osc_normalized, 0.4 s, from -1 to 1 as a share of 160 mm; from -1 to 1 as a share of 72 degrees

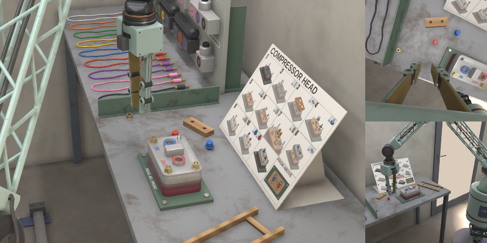R 285 -796 135, -1 1 -100, -90 44 1, 37. Base. Camera -591 392 930, 45 -74 -50, -84 -54 3

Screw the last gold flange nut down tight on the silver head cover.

[0.334, -0.284, -0.119, -0.001, 0.002, 0.486, 0.58, 0.000, 0.000, 0.000]
